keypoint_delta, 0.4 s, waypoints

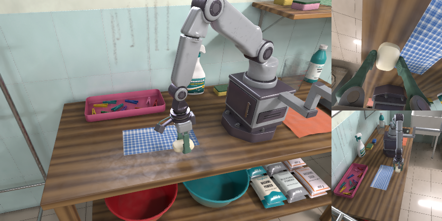R 63 552 598, 12 99 3, -26 1 97, 49. Camera 622, 0 57 82, 100 0 0

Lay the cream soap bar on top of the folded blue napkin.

R444487562499499511505499493
